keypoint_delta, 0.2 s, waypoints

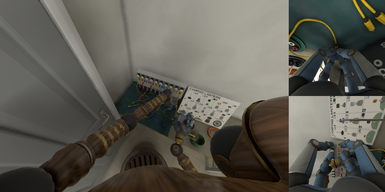R 337 730 334, 44 0 90, -63 71 31, 36, tips 0 -28 179, 27 0 179, 0 28 179, -27 0 179. L 298 919 515, 37 93 7, -79 27 56, 6, tips 0 13 181, 14 -2 181, 0 -12 180, -12 0 180. Base. Head -10 54. Camera 945, 0 81 58, 100 0 0

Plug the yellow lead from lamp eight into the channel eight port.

R500500500503497499497503502t500500500i500500500m500500500r501500500 L500501500505499497496502503t500491498i490502499m500509499r508500499 B500500500 E500500
